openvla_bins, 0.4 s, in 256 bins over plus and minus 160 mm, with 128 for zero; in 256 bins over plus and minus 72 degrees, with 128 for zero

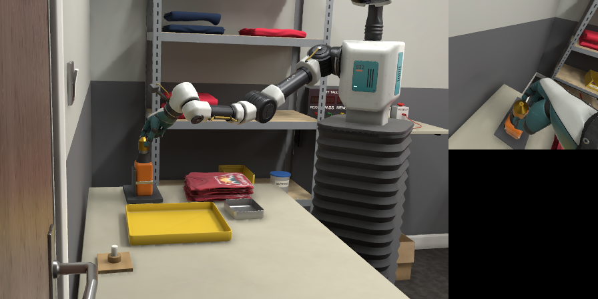R -269 -26 1753, -46 89 -1, -41 -20 89, 27, tips 16 18 124, 15 76 125, 6 43 74, -10 40 66, -22 39 59. Base. Camera 539, 4 -98 -20

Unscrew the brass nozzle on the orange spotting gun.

128 128 129 128 128 128 47 128 133 128 128 123 128 128 128 128 128 128 128 128 128 128 128 128 128
